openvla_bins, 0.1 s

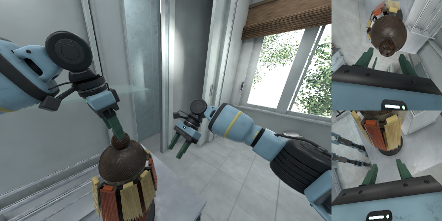R 40 172 471, -52 86 1, -48 -30 82, 53. L -154 56 335, 19 85 49, -69 -24 68, 72. Base. Camera 601, 0 -94 -34

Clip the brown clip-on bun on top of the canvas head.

128 128 128 128 128 128 122 129 119 119 130 124 125 167 128 128 128
